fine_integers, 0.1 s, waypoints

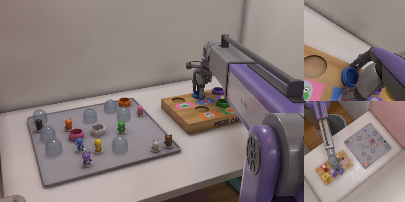R 498 -697 60, 0 0 -100, 60 -80 0, 52, tips 15 11 122, 24 78 123, 6 78 123, -7 28 65, -17 31 57. Base. Camera 60 447 605, 44 -78 -43, -87 -49 0
49785,-69706,5969,-29767,-9962,-39,5205,1533,1121,12227,2408,7812,12324,622,7841,12333,-726,2836,6540,-1714,3058,5726,0,0,0

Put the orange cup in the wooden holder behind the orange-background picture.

51454,-68673,7458,-29773,-9963,-45,7002,1533,221,12227,2408,9012,12324,622,9041,12333,-826,3036,7440,-1714,3158,6726,21,-2,12
